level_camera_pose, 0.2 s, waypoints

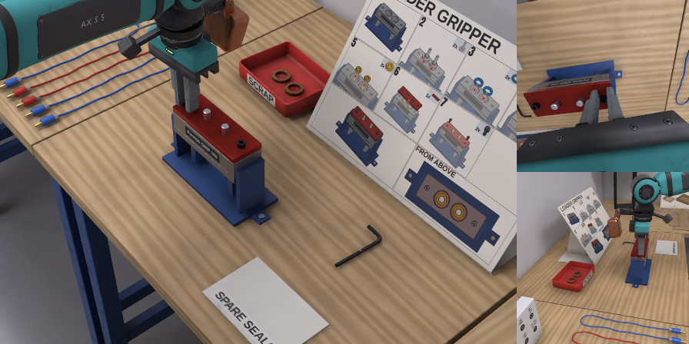R -115 820 1005, 0 100 0, -70 0 72, 15. Camera 956, 0 70 72, 100 0 0
R471705501500600500430500572015

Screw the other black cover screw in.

R473705501500600500430500572015
